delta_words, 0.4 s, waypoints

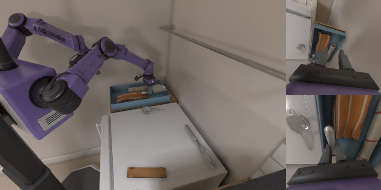R 39 546 841, 7 100 3, -42 0 91, 17. L -303 345 789, 20 91 36, -42 -25 87, 36. Base. Camera 644, -1 57 82, 100 2 0

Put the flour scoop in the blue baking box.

R left 11 down 13 away 46 tipaway 4 cw 29 tipleft 1 close 17 L right 0 B500500500
